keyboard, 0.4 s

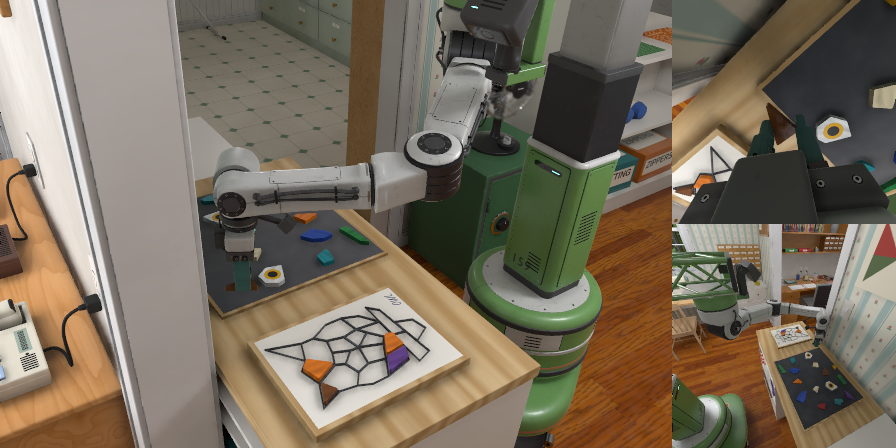R -156 745 941, 0 100 0, -7 0 100, 30. Base. Camera 818, 1 55 84, 100 -3 0

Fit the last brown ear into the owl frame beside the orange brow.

> d57 f1 s79 e13 x6
